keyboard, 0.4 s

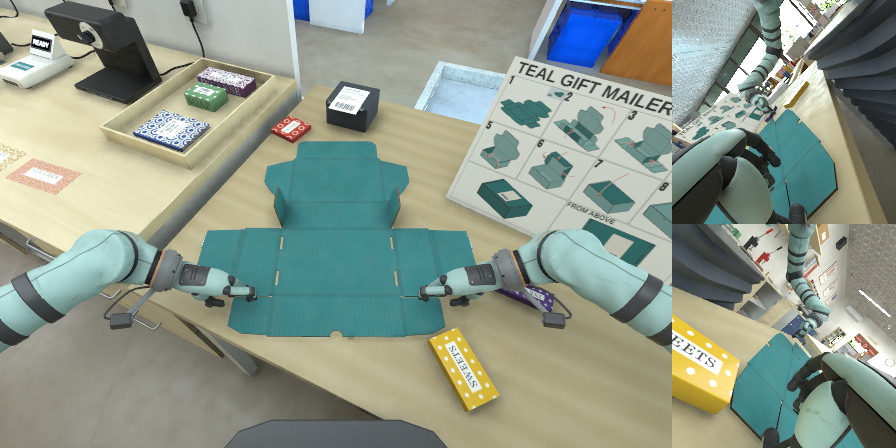R 176 519 221, -33 94 0, -95 -33 0, 28, tips 13 11 91, 13 67 91, 5 37 62. L -171 519 220, 33 94 0, -94 33 0, 29, tips 13 -11 91, 13 -68 91, 5 -36 62. Base. Head 0 45. Camera 545, 0 80 60, 100 0 0

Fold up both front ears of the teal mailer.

R> f3 L> a1 f2 s1
